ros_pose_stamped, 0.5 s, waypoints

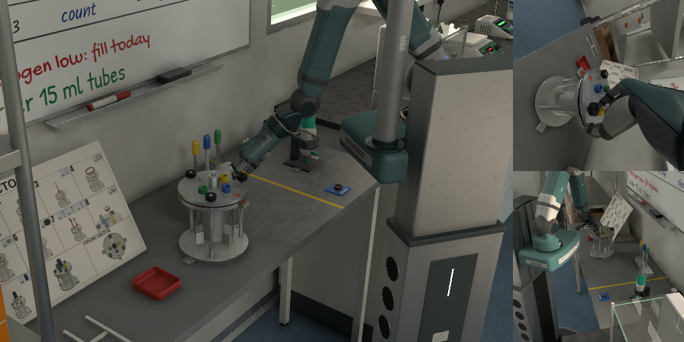R 133 452 195, 45 22 -86, -44 90 0, 19, tips 15 24 124, 15 73 125, 7 43 74. Base. Camera -1305 891 956, 85 -28 -45, -30 -95 2
pose: {position: {x: 0.1334, y: 0.4519, z: 0.1948}, orientation: {x: -0.218, y: 0.940, z: 0.059, w: 0.255}}
gripper: {position: 0.0189}
thumb: {thumb_x: 0.0147, thumb_y: 0.0241, thumb_z: 0.1239}
index: {index_x: 0.0152, index_y: 0.0729, index_z: 0.1252}
middle: {middle_x: 0.0066, middle_y: 0.0432, middle_z: 0.0741}
base: {forward: 0.0000, left: 0.0000, turn_left: 0.000}

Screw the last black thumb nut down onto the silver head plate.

pose: {position: {x: 0.1191, y: 0.4732, z: 0.1948}, orientation: {x: -0.231, y: 0.937, z: 0.063, w: 0.253}}
gripper: {position: 0.0169}
thumb: {thumb_x: 0.0146, thumb_y: 0.0242, thumb_z: 0.1239}
index: {index_x: 0.0152, index_y: 0.0692, index_z: 0.1254}
middle: {middle_x: 0.0065, middle_y: 0.0432, middle_z: 0.0742}
